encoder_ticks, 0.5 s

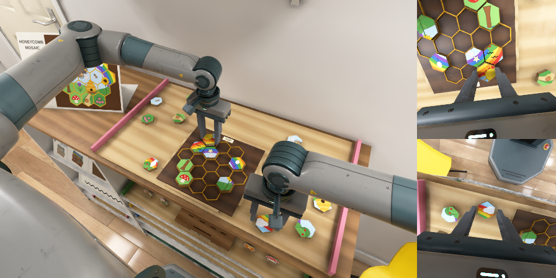R joints 85 52 -101 140 -103 83 84, 400 -226 45, 0 0 -100, -9 100 0, 56. L joints 88 21 -100 99 -94 80 -102, 587 46 47, 0 0 -100, 1 100 0, 45. Torso joints 730. Base. Camera 120 -238 674, 55 35 -76, 49 -87 -4
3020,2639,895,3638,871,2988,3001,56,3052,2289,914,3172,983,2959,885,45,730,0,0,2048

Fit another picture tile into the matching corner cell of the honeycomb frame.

2996,2637,885,3629,839,2979,2999,56,3041,2290,908,3170,971,2950,884,35,730,0,0,2048
